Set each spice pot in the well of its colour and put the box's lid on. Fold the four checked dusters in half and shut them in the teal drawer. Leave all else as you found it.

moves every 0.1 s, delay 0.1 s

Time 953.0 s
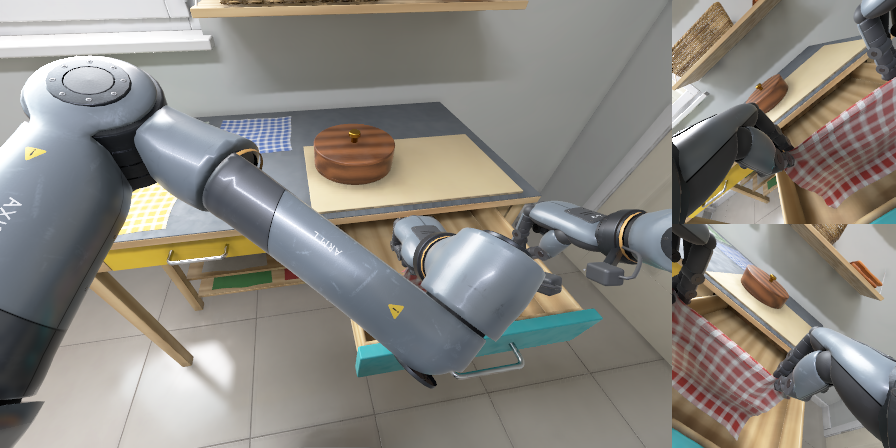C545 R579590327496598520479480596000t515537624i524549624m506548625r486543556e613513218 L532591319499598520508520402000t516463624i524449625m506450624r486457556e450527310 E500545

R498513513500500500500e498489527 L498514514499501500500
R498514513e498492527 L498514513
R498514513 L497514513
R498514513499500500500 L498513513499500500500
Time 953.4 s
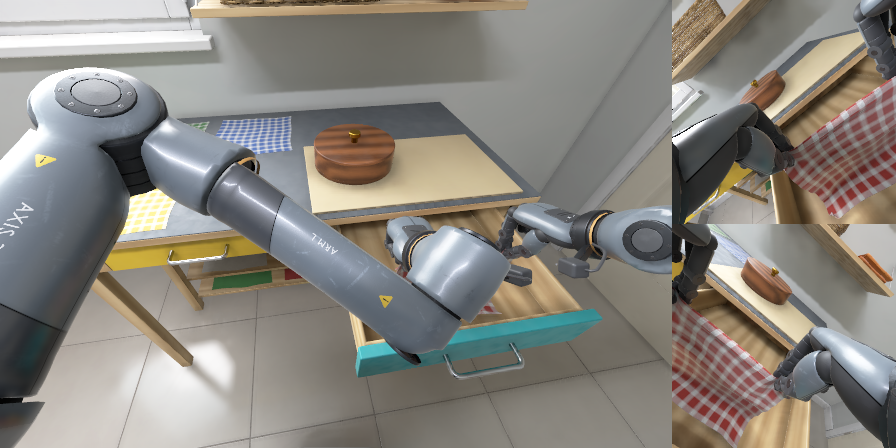C545 R578596332496598519479480596000t515537624i524549624m506548625r486543556e613508230 L531598325499598519507519402000t516463624i524449625m506450624r486457556e448530311 E500545

R498514513 L498513514
R498514513 L498514513
R498514513 L498514513
R498513513 L498513513499500499500e496512502
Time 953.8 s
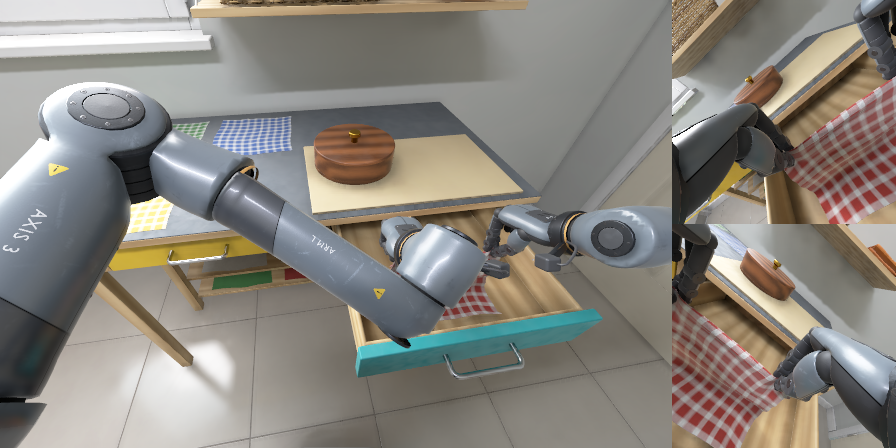C545 R577602338496598518478482596000t515537624i524549624m506548625r486543556e612508241 L530604331498598518507518402000t516463624i524449625m506450624r486457556e447533311 E500545

R498513513499500500500e498504520 L497513513e495513502
R498514513e499507519 L497514513
R498514513e500509518 L498514514500500500500
R498514513500501499500e500510517 L498513514
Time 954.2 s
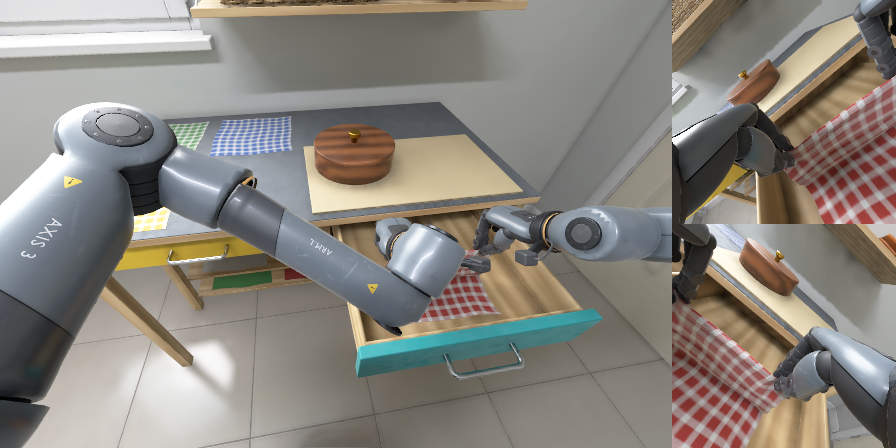C545 R576608344496599517478483596000t515537624i524549624m506548625r486543556e612510250 L529610337499599517507517402000t516463624i524449625m506450624r486457556e445538312 E500545

R498514513e501511516 L498514513499500500500
R499515512e501512515 L498513513
R499512512500500500500e501512513 L498512512
R499511511 L498511511
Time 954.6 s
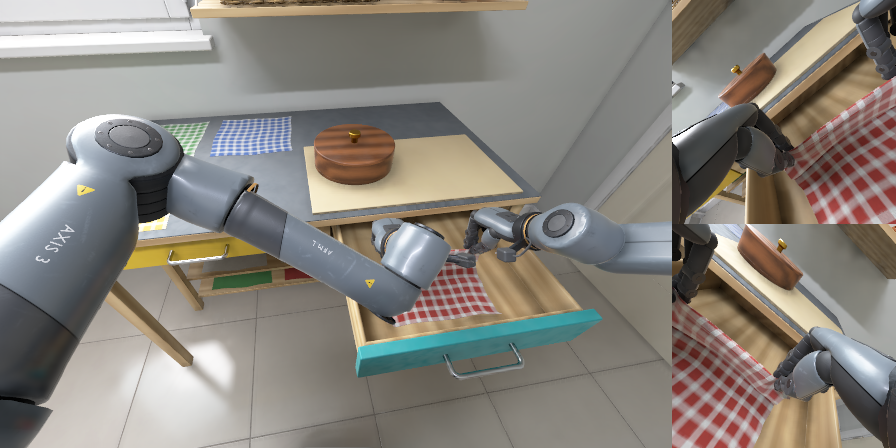C545 R575614350497599516479484596000t515537624i524549624m506548625r486543556e612515258 L529616343499599516507516402000t516463624i524449625m506450624r486457556e445541313 E500545

R499508508 L498508508
R499506505500500500500 L498506506
hold
R500500501 L500501501499500500500
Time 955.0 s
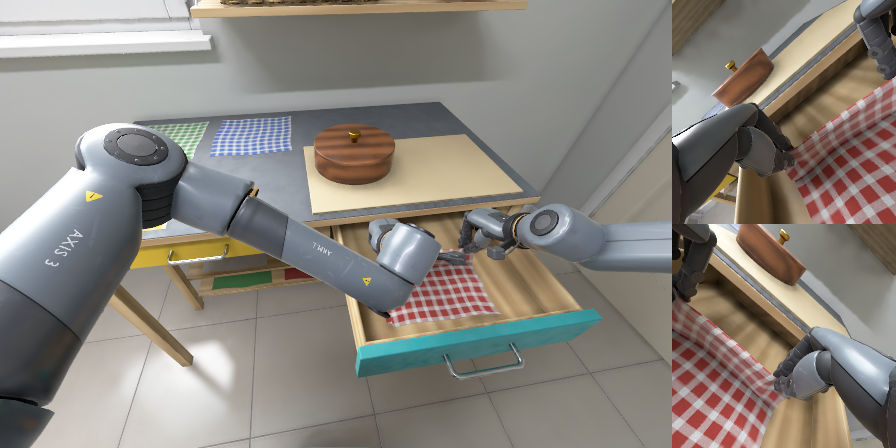C545 R575618354496599515479484596000t515537624i524549624m506548625r486543556e611518262 L528620347499599516507516402000t516463624i524449625m506450624r486457556e445543313 E500545

hold
hold
hold
Re503503497
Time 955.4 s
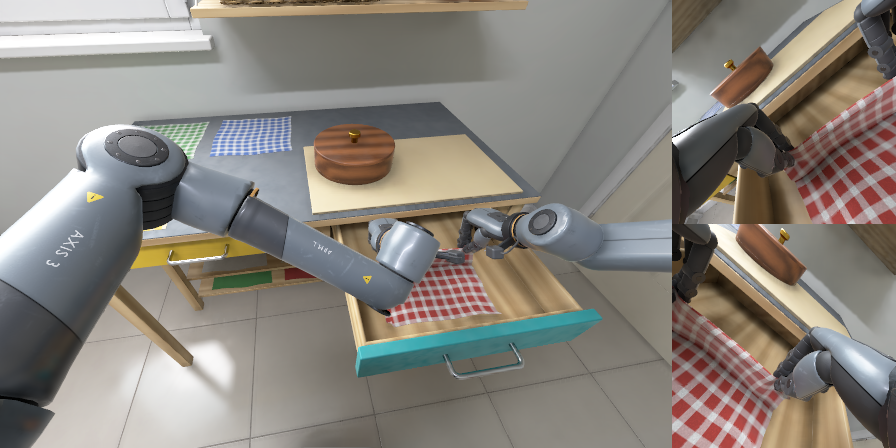C545 R575618354496599515479484596000t515537624i524549624m506548625r486543556e611518262 L528620347499599515507515401000t516463624i524449625m506450624r486457556e445543313 E500545

hold
Re506507495
hold
Re507508494
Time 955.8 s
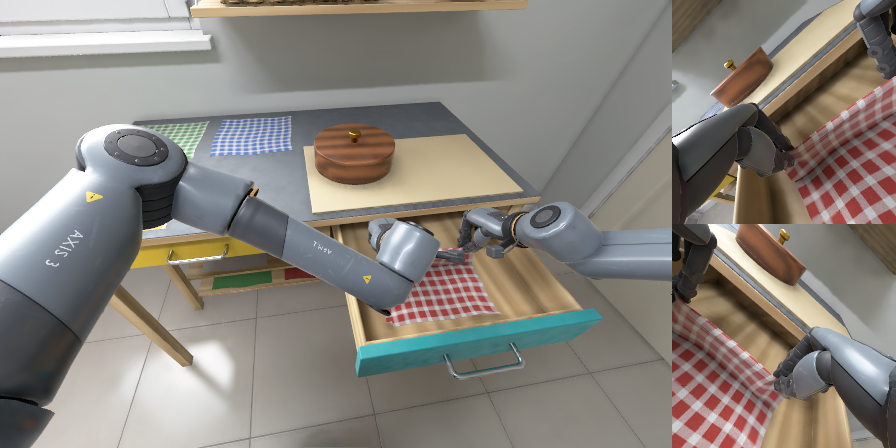C545 R575618354496599515479485596000t515537624i524549624m506548625r486543556e613520261 L528620347499599515507515401000t516463624i524449625m506450624r486457556e445543313 E500545

hold
hold
hold
hold
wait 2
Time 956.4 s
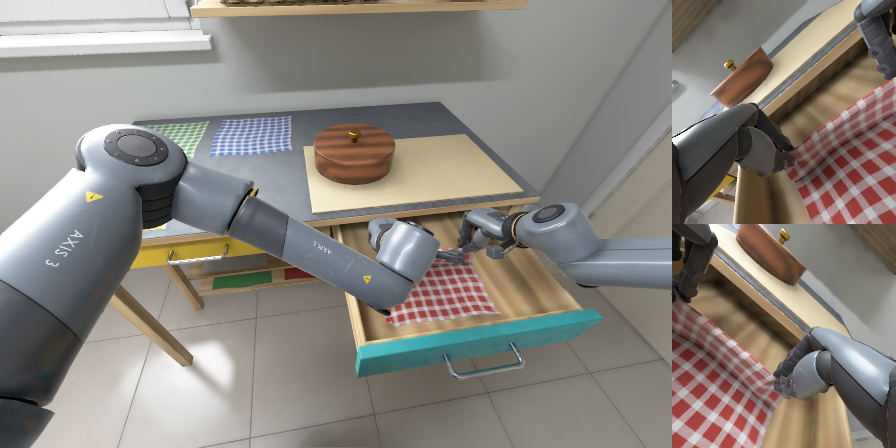C545 R575618354496599515479484596000t515537624i524549624m506548625r486543556e615522259 L528620347499599515507515401000t516463624i524449625m506450624r486457556e445543313 E500545

R500502503 L499502502
R499503506 L499504506
R499504509499500499500 L498506510499500500500
R499505511498500499500 L497507512498500500500
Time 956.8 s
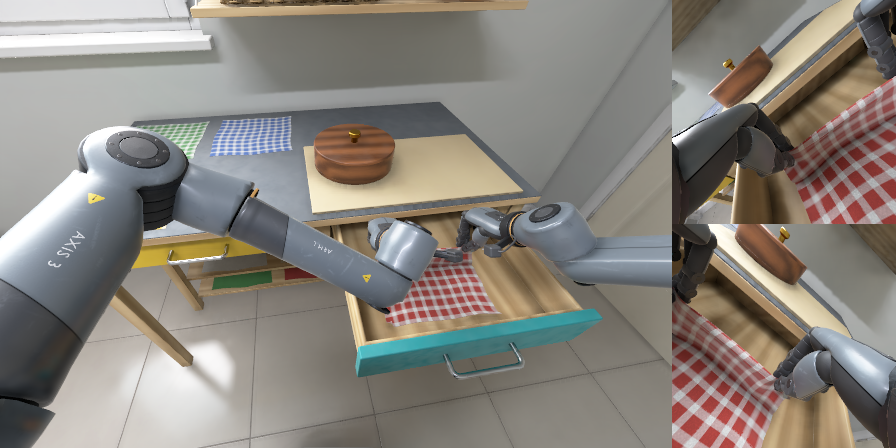C545 R574619356497599515479485597000t515537624i524549624m506548625r486543556e614523261 L528621349499599515507515401000t516463624i524449625m506450624r486457556e445544313 E500545

R498505513498500499500 L497507513
R497505513498500500500 L497507513499500500500
R495504513e487498517 L497508513498500500500
R498505511499500499500e485496518 L497507512
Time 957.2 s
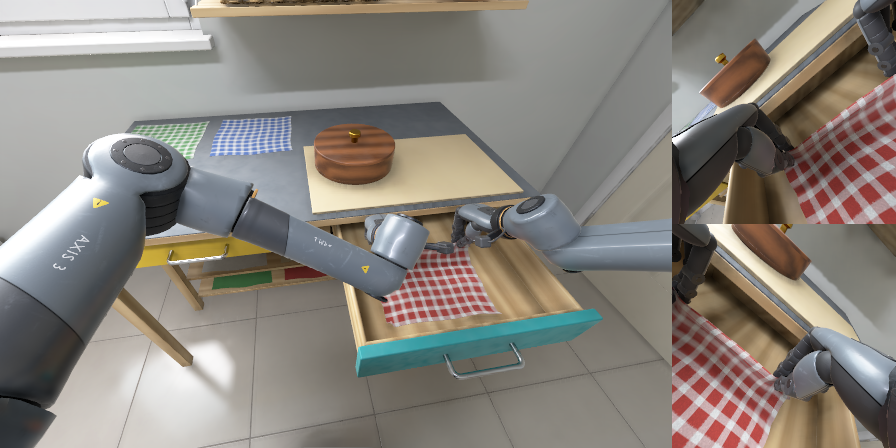C545 R573621361497599512479488597000t515537624i524549624m506548625r486543556e610523267 L527624354499599512507512401000t516463624i524449625m506450624r486457556e445546313 E500545

R502504507e490497511 L498505509499500499500
R503502502 L499503506
Rm500484490
hold
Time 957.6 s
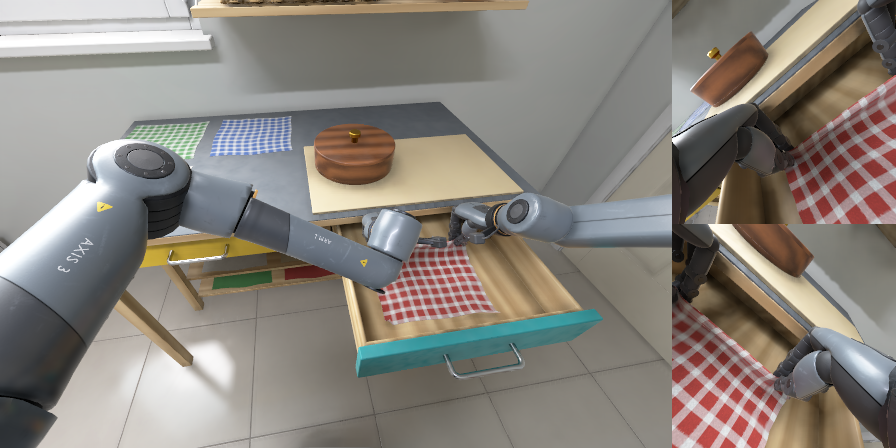C545 R574623364498599511479489597000t515537624i524549624m506548625r486543556e606522272 L526627358500599511508511401000t516463624i524449625m506450624r486457556e444547313 E500545

L499500500
hold
hold
Rt505532485i499484492m500486491r500500501 Lt505468485i499517492m500513492r500501501
Rt503518493i500499499m500497496r500499504 Lt503482493i500506497m500503497r500502504
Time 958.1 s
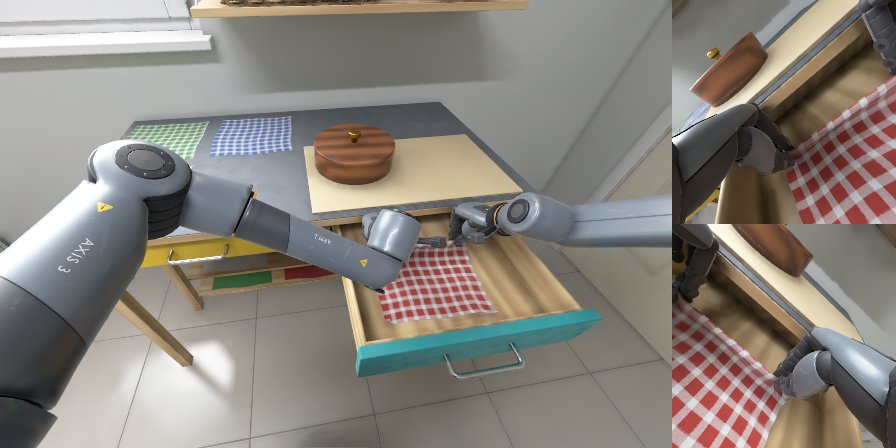C545 R574623364498599511479489597000t515537624i524549624m506548625r486543556e606522272 L526627358500599511507511401000t516463624i524449625m506450624r486457556e444547313 E500545

Rt502499498i501510500m500512499r500499505 Lt501500498i501491500m500490499r500501505
Rt501491500i501515501m500516500r500497507 Lt500509499i501486500m500485500r500502507
R500500500t501488500i501516500m500516500r500498507 Lt500511500i502484500m500485500r500502507
R500500500499500500500t500490501i501510500m500509501r500499505 Li501491499m500487501r500501505
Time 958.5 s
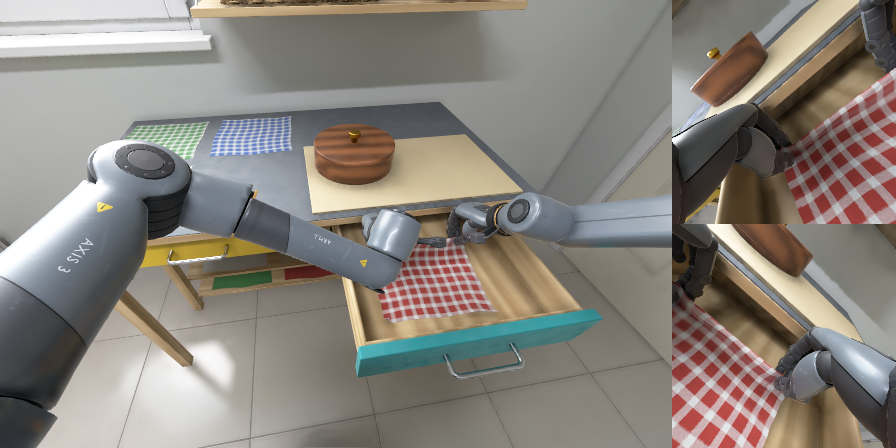C545 R574623364498599511479489597004t517537622i524557625m506558624r487541562e607522272 L526627358500599511507511401004t517463622i524442625m506444623r487459561e444547313 E500545

Rt500496500i500503499m500503500 Lt500504501i500498500m500489502
Lt500501501m500490502
Ri500499500m500499500 Lm500491502
Ri500499500 Lt500499500
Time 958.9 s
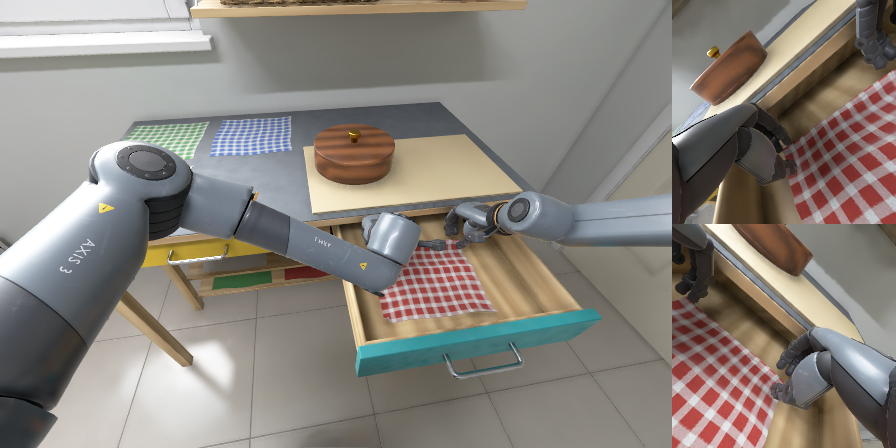C545 R574623364498599510479489597022t517528623i525566624m506566624r487540566e606522272 L526628357500599511508511401022t517473624i525434625m506435624r487460566e444548313 E500545

hold
Lm500493501
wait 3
R500497498 L500492503m500494501
R500492496 L500487501499500500500
R500487494499500499500 L500480498499500500500e498486499
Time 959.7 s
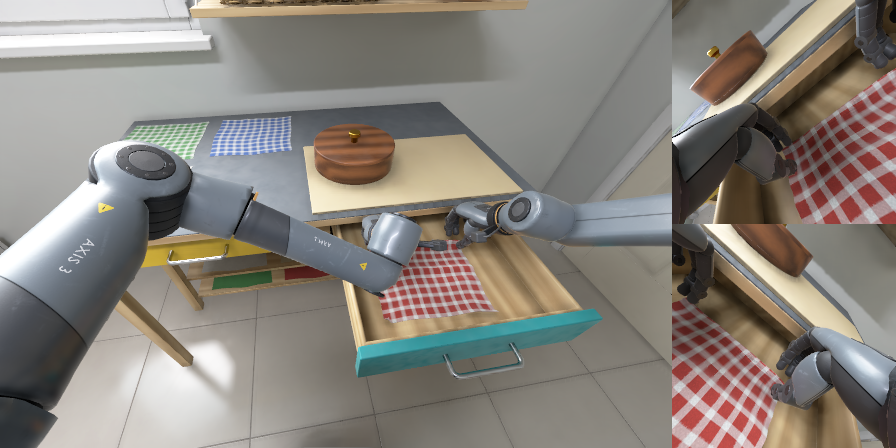C545 R574622363498599510479489597021t517527623i525566624m506565624r487540567e606521272 L526627356499599510508510401022t517472624i525434625m506433625r487460566e444548313 E500545

R500484492 L500476496499500500500m500495501e499482499
R501484490498500500500 L501477493499500500500e497486499
R503488487 L502482489498500500500
R504489486498500499500 L503485486498500500500m500502500
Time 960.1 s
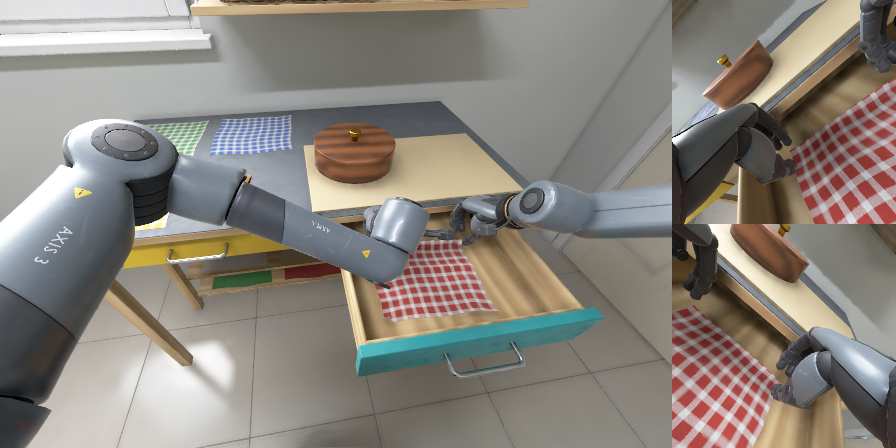C545 R574615359499600509479491597021t517527623i525566624m506565624r487540567e606515268 L527618353500600509508509401024t517472624i525434625m506429626r487460566e443542313 E500545

R504491484497500499500 L503488484498500500500m500505499
R502492488 L502491487498500500500m500505499
R501496493 L501495492
R501498497499500500500 L501497496
